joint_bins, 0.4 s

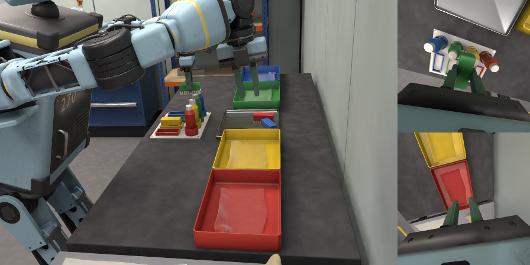R joints 118 17 -85 65 -90 97 -40, 605 -116 319, 13 -1 -99, 99 -4 13, 24. L joints 76 86 -60 120 87 -90 36, 358 441 174, 0 1 -100, 4 -100 -1, 29. Torso joints 476. Base. Camera 632 -1043 618, -16 91 -39, 99 13 -8

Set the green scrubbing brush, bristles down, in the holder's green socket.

128 128 128 127 128 128 128 55 114 172 116 148 132 161 94 54 128 128 128 128
